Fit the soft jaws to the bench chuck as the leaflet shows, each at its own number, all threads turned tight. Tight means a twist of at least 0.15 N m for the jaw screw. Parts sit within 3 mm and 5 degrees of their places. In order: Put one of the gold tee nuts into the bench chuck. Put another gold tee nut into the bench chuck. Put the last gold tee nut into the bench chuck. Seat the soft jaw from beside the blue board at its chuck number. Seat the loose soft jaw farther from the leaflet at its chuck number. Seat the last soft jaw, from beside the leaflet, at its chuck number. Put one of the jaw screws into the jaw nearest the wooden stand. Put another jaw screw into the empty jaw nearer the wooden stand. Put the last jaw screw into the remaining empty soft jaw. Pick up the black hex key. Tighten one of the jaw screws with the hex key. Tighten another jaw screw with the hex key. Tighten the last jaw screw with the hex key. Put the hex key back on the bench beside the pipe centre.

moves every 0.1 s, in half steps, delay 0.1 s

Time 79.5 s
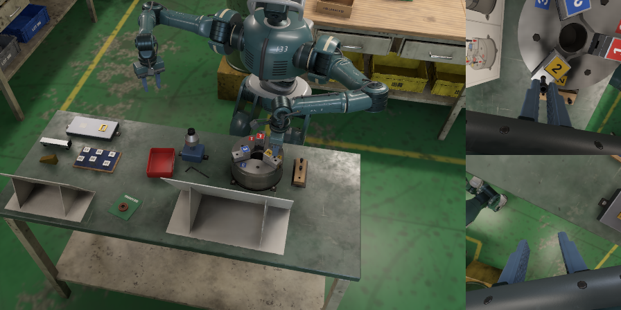C548 R420781592500600500412500453042e416740666 L541787511499600500521500598012e615726519

L503514500
L500512500
L500512500
hold
hold
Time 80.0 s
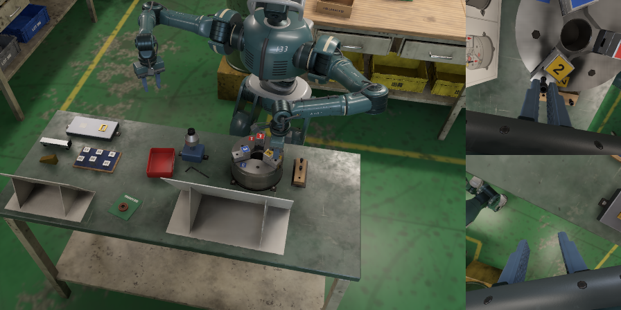C548 R420781592500600500412500453042e416740666 L542791511501600500521500598012e615727519

hold
L500512500
L500522500
L500524500
L500518500500504500500
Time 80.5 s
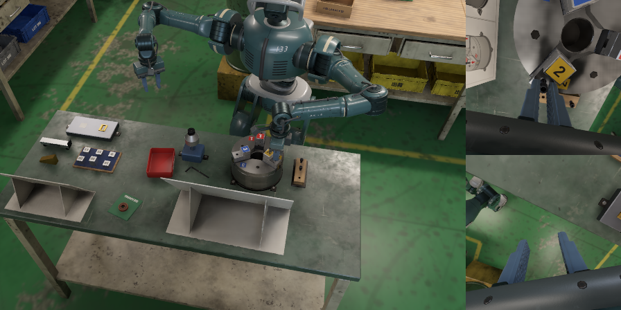C548 R420781592500600500412500453042e416740666 L542793511501600500521500598012e615729518

L500510500500524500500
L500504500500544500500
L500504500500558500500e503502500
L500504500501566501500
L500504500500570500500
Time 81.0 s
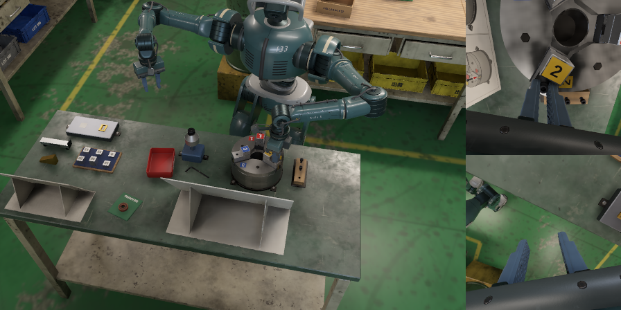C548 R420781592500600500412500453042e416740666 L542795510501600500546500589012e615730518

L500504500500568500500
L499504499500558500500e500500500
L499504499500548500500
L499504499500528500500
hold
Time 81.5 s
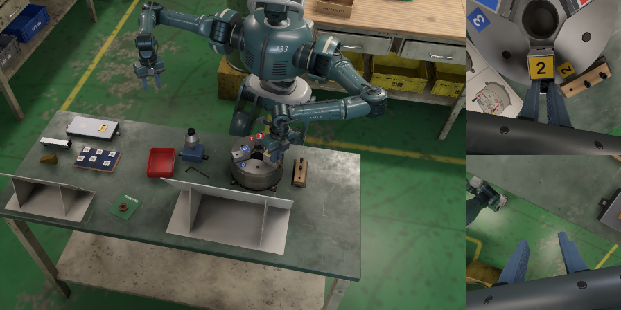C548 R420781592500600500412500453042e416740666 L542795510501600499586500551012e615731518

hold
L500504500500500500510
L500504500500500500505
hold
L500500500
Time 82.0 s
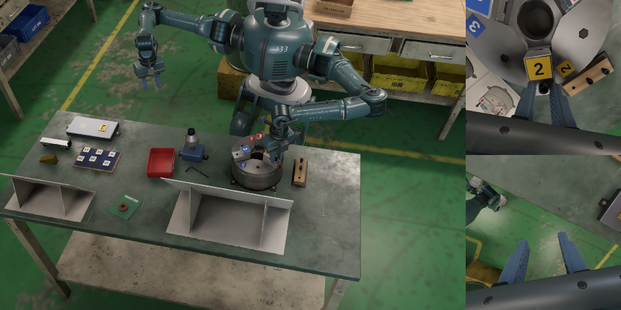C548 R420781592500600500412500453042e416740666 L542796510501600499588499547019e615731518

hold
hold
L500488500
L500476500
L499462499
L501454501500502500509
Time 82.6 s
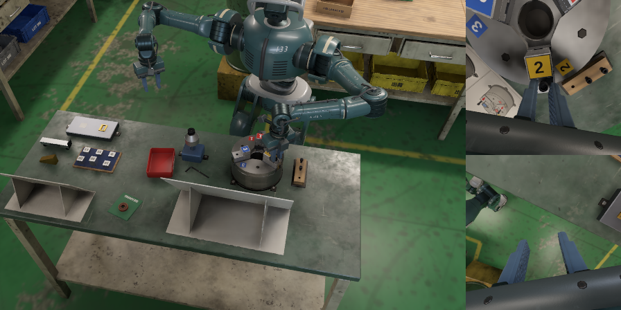C548 R420781592500600500412500453042e416740666 L542793511501600499588499547017e615730518

L517460510500504500500
L535476524500508500500
L560502541500510500500e562504524
L579530556500510500500e581518533
L585554558501508501500e585532540
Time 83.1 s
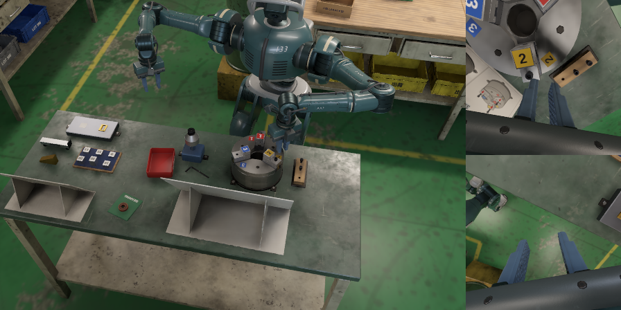C548 R420781592500600500412500453042e416740666 L549786515501600499591500542017e623728521

L580566554501508501500e577536543
L569576549500508500500e568542541
L556578543500508500500e554540536
L535566527501506499500
L516546512501504499500
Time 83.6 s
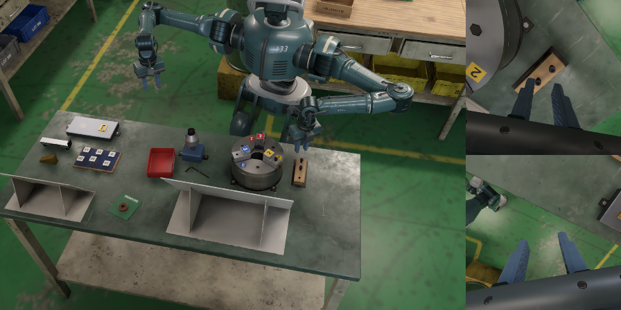C548 R420781592500600500412500453042e416740666 L568804529500600499594501535026e642738532

L506524503
hold
hold
hold
hold
L497526500
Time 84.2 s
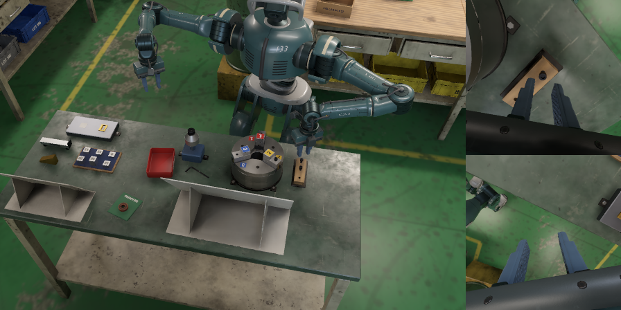C548 R420781592500600500412500453042e416740666 L571811531500600500594500534026e644740533

L496550502
L499548501
L499530501
L500516500
L500506500
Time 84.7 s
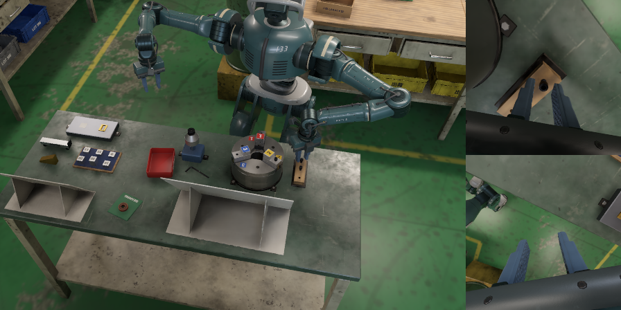C548 R420781592500600500412500453042e416740666 L570819531501600500594500534026e642743531

hold
L500498500501500501475
hold
hold
hold
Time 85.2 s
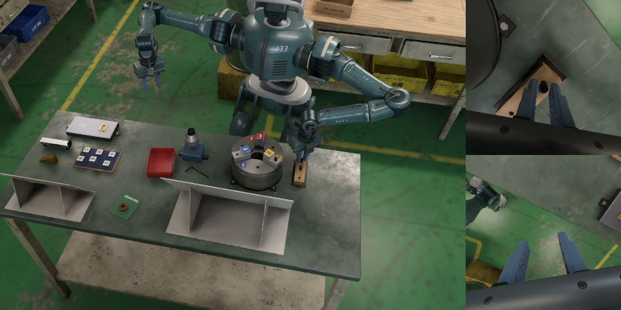C548 R420781592500600500412500453042e416740666 L570820531500600501594500534013e642743531

hold
hold
L500484500
L500464500
L500436500
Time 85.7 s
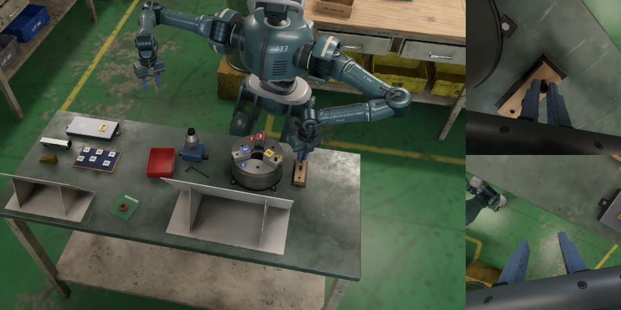C548 R420781592500600500412500453042e416740666 L570818531500600500594500534012e642743532

L496416502499500499500
L471408511499502499500e477460484
L440408521e444446460
L411412533501502499500e408436443
L391422539503502500500
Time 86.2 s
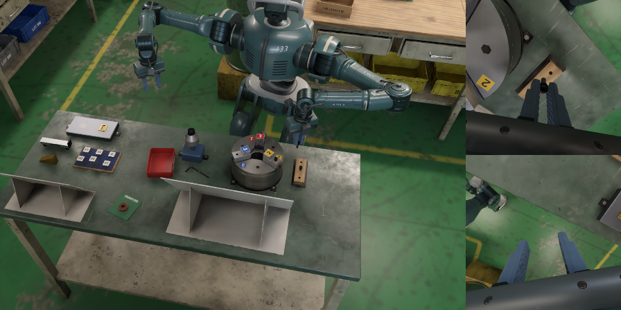C548 R420781592500600500412500453042e416740666 L562795534500600499594500533012e638734529

L380432545501502501500
L379444547501502501500
L396468540e379458482
L422496529501502501500
L458522516
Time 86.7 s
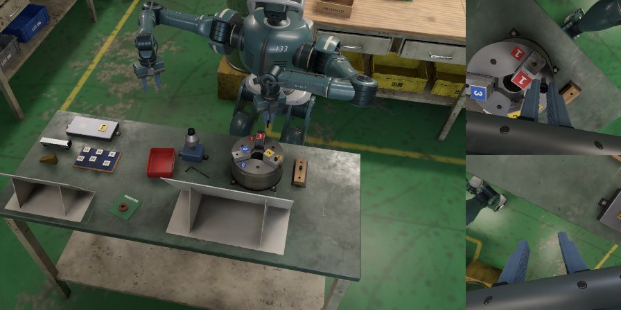C548 R420781592500600500412500453042e416740666 L532781545501600500595499531012e604720518

L486536503
L500528500
hold
hold
hold
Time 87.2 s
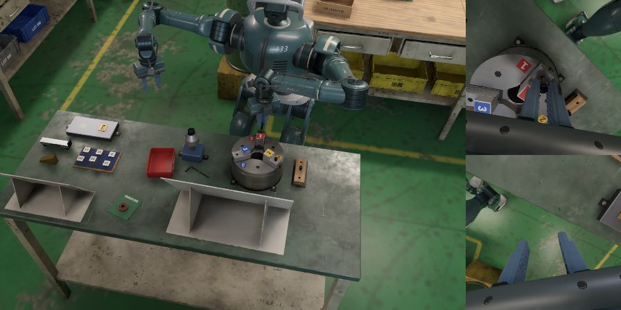C548 R420781592500600500412500453042e416740666 L529786546500600500595500531012e597721517

L501508493
L501514490
L501516493
L500514497497500500500
L499512499
L500512500
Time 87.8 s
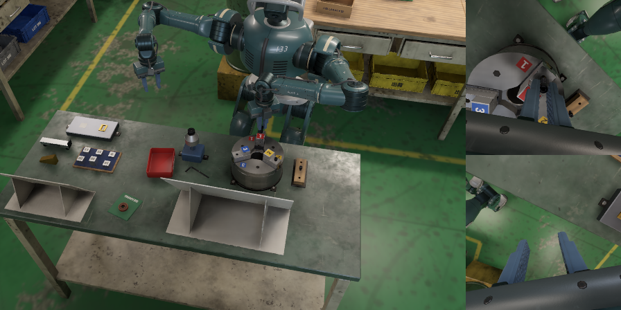C548 R420781592500600500412500453042e416740666 L529789545500600500595500531012e597723516

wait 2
L500500500
hold
L500502500
L500512500
L500522500
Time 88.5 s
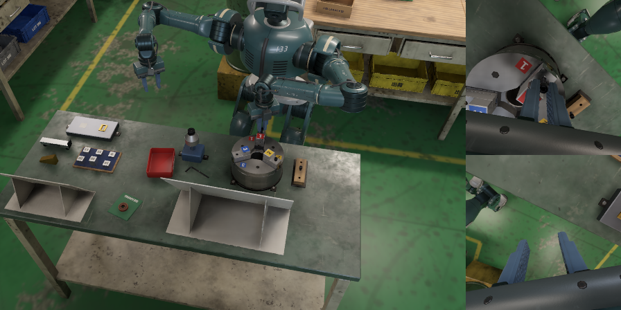C548 R420781592500600500412500453042e416740666 L529791545500600499595500531012e597724516

L499522501
L500518500500504500500
L501510501500522500500
L501504499500544500500e500502500
L500504500500560500500
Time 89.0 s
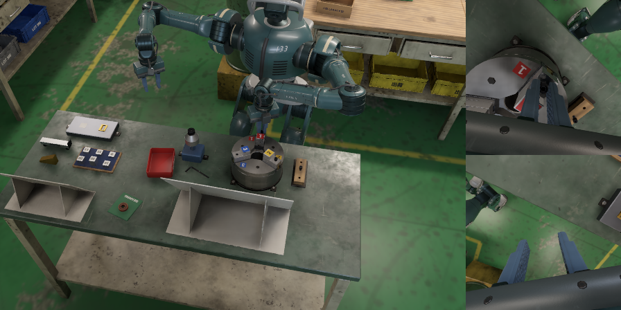C548 R420781592500600500412500453042e416740666 L529795545500600499597500525012e596726515

L500504500500566500500
L500504500500568500500
L501504499500568500500e504506498
L500504500500560500500
L500504500500548500500
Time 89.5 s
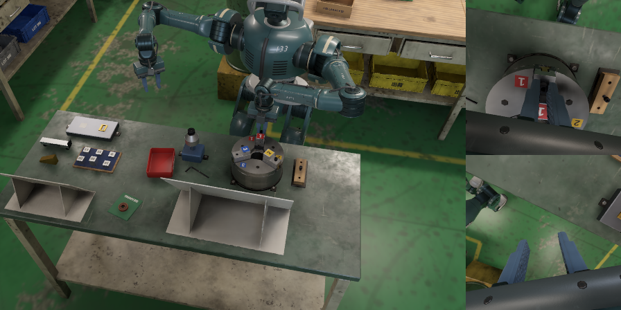C548 R420781592500600500412500453042e416740666 L529795545500600499595500467012e597728515

L500504500500528500500
hold
hold
L500504500500500500510
L500504500500500500505
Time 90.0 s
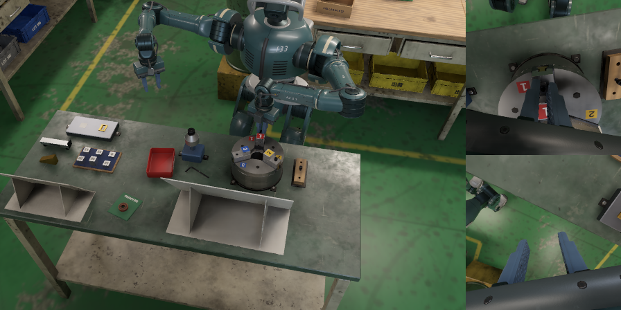C548 R420781592500600500412500453042e416740666 L529795545500600499585500447012e597728515

hold
hold
hold
hold
L500488497
L500476497
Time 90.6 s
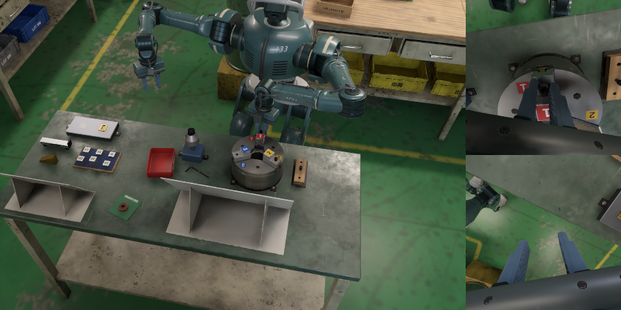C548 R420781592500600500412500453042e416740666 L529796545500600499585500447017e597729515

L500462500
L504456498500496500509
L523460486500476500500e534476510
L550476469501452499500e566482514
L580504451501442499500
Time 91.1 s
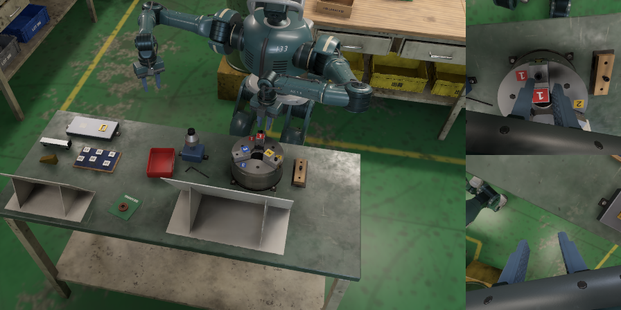C548 R420781592500600500412500453042e416740666 L533786543500600499591500457026e601724516

L599530439500444500500
L607550435500448500500
L603562437500452500500
L594574442500452497500
L581582449500450497500e573538542
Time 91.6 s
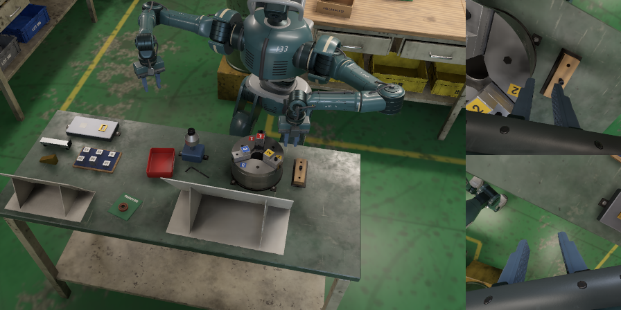C548 R420781592500600500412500453042e416740666 L559797527499600500600501506026e631732525

L554570468499458499500
L525550485500470500500
L507528495500484500500
hold
hold
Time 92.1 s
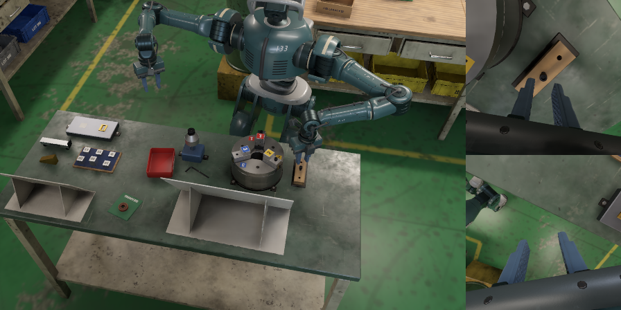C548 R420781592500600500412500453042e416739666 L569811521500600500594500534026e641739531

hold
hold
hold
L499498499
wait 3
L500526500
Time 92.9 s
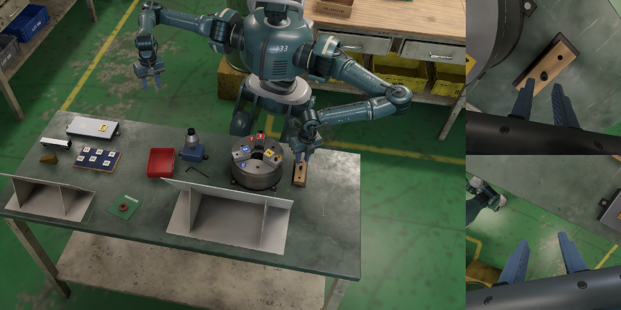C548 R420781592500600500412500453042e416739666 L568810521500600500594500533026e641739531

L500550500
L500550500
L500532500
L500514503
hold
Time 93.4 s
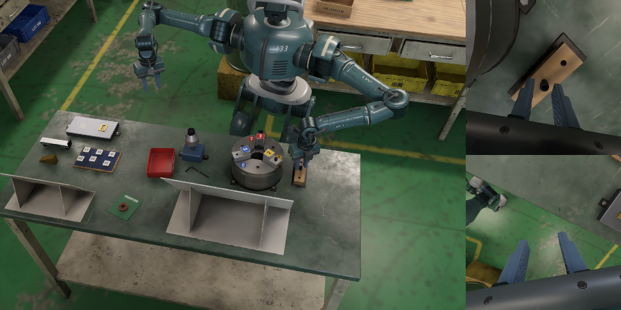C548 R420781592500600500412500453042e416739666 L568819521500600500594500533026e639742529

L500500500
L500500500500500500475
L500500500
hold
hold
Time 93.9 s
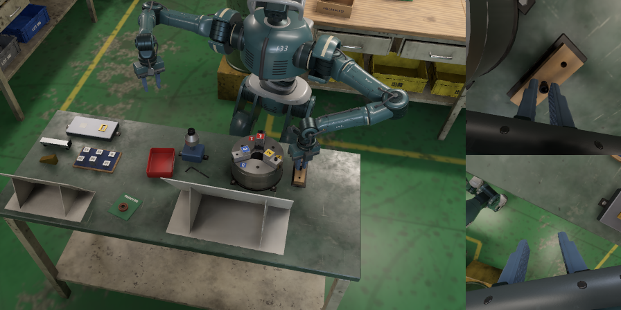C548 R420781592500600500412500453042e416739666 L568820521500600500594500533013e639743529

hold
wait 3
L500484500
L500464500
L500438500
L499414499500494500500
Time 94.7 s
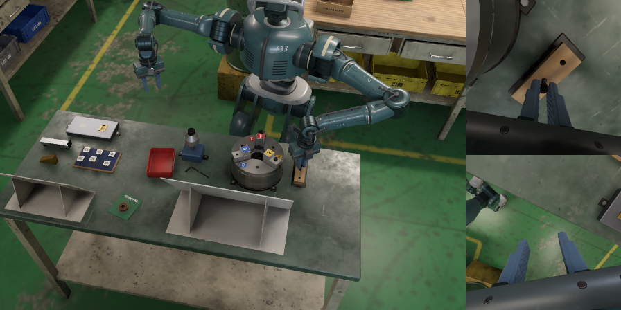C548 R420781592500600500412500453042e416739666 L568816521500600500594500533012e640742530

L481394497500460500500e493458499
L459388495501424499500
L427398494501408499500
L399418492501408499500
L378436492500408500500e382440452
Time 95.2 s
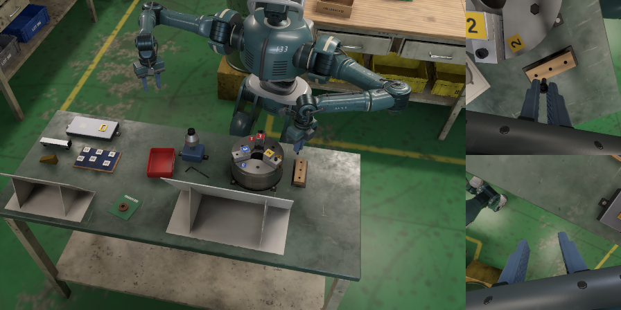C548 R420781592500600500412500453042e416740666 L560790520500600500570500571012e634731527

L368452491500410500500e371446461
L365470491500412500500e366458472
L362482491501410501500e363470484
L368496491499406501500e370480495
L378506492499402501500e380488504
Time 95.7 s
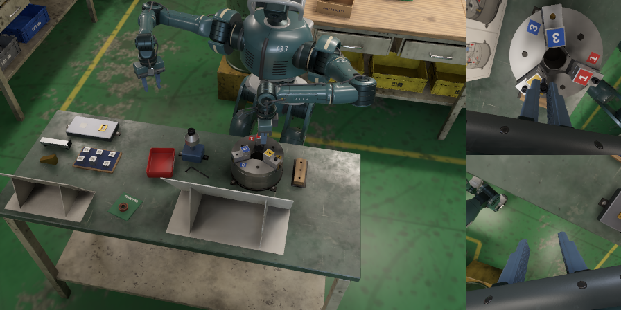C548 R420781592500600500412500453042e416740666 L525778518501600501495499600012e600718518

L411518494500402500500e410496507
L446528494500412500500e445502507
L476538497499446501500
L494542497499480501500
L500528500
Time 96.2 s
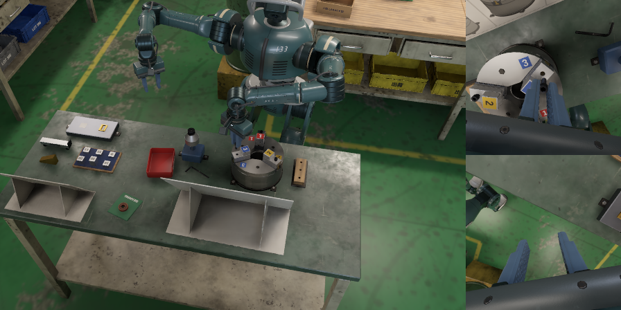C548 R420781592500600500412500453042e416740666 L505783516500600500427500568012e578718519

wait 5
L501500499
hold
hold
hold
L506506503
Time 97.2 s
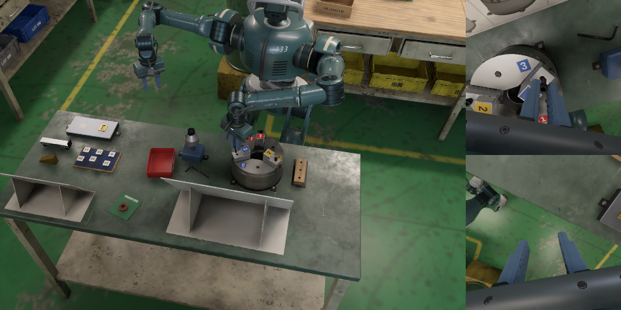C548 R420781592500600500412500453042e416740666 L505786516500600500426500567012e578719519

L509512505500500497500
L507514504
L501514501
L500514500
L500512500
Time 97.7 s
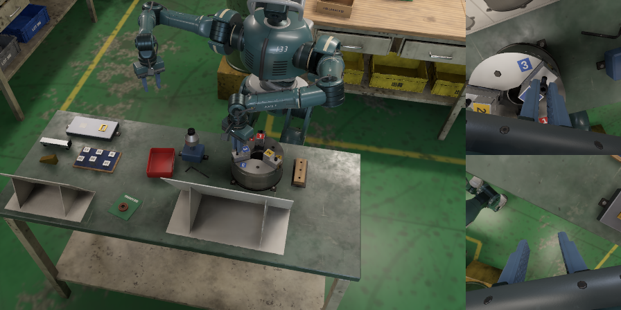C548 R420781592500600500412500453042e416740666 L506789517501600500426501567012e579720518

hold
L499502501
hold
L500500500
L500502500
L500512500
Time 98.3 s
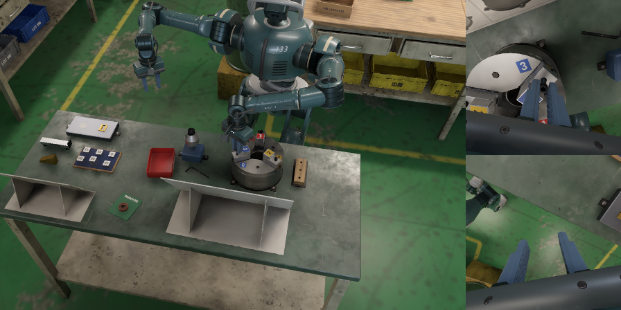C548 R420781592500600500412500453042e416740666 L506791517501600500426501567012e578721518

L500522500
L500522500
L500518500500502500500
L500510500500522500500e497500500
L501504501500544500500
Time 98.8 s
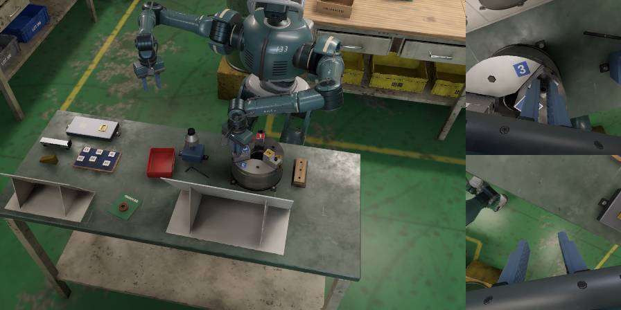C548 R420781592500600500412500453042e416740666 L506795517501600500426501568012e578723517

L503504500500558500500
L501504499500566500500
L501504499500570500500
L500504500500568500500e503510497
L500504500500558500500
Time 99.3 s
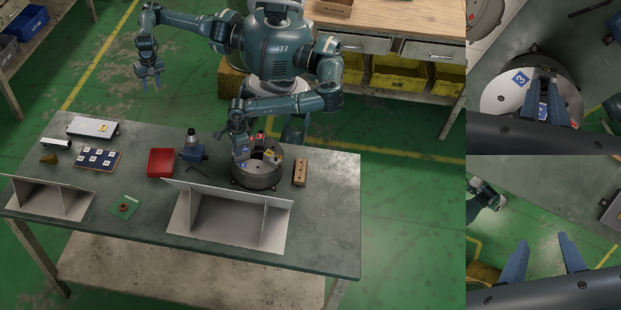C548 R420781592500600500412500453042e416740666 L506795517501600499469501595012e578725517

L501504499500546500500
L501504499500528500500
hold
hold
L501504499500500500510
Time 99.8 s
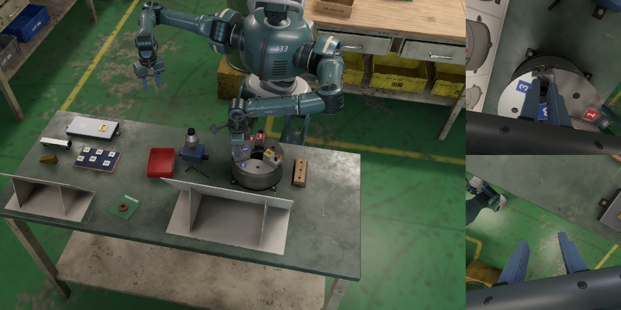C548 R420781592500600500412500453042e416740666 L506795517500600498503502600012e579726516

L501504499500500500505
hold
hold
hold
hold
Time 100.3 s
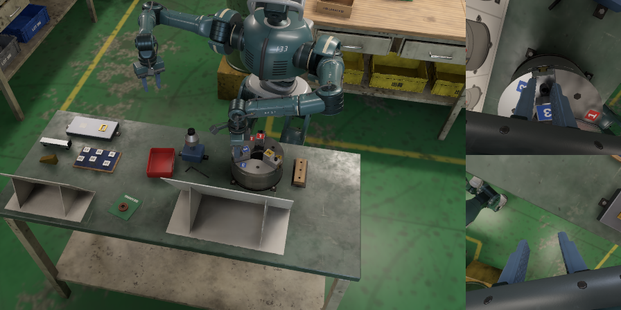C548 R420781592500600500412500453042e416740666 L506795517500600498503502600022e579727516

hold
hold
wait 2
R512496484500492500484 L500488500
R528490463500484500500 L500476500
R548484433500482500500 L500462500e503476506
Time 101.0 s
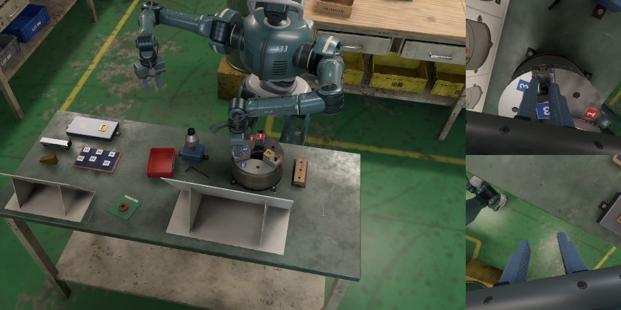C548 R422780589500600500414500450035e415739665 L506794517500600498503502600017e579726516

R566482409500482500500 L504456498e507472507
R577484394500484500500 L528456496500490500500
R580488391500484500500e507448374 L556462492501478499500
R582494388500484500500e519452369 L587470487500474500500
R582500388500486500500e529462373 L611480485500476500500
